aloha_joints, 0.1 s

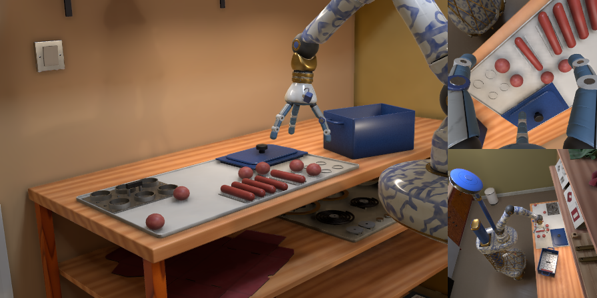R joints -4 27 -3 103 12 50 -29, 520 49 127, 1 14 -99, 92 38 6, 142, tips 0 -88 144, 75 44 143, -75 44 144. Torso joints 580. Base. Camera -552 1283 505, 72 -64 -25, -67 -74 -4
[-0.074, 0.471, -0.055, 1.790, 0.213, 0.878, -0.503, 1.00, 0.000, -0.088, 0.144, 0.075, 0.044, 0.143, -0.075, 0.044, 0.144, 0.580, 0.000, 0.000, 0.000]

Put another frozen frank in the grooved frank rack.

[-0.152, 0.498, -0.020, 1.798, 0.222, 0.827, -0.434, 1.00, 0.000, -0.087, 0.144, 0.075, 0.044, 0.144, -0.076, 0.044, 0.144, 0.580, 0.000, 0.000, 0.000]
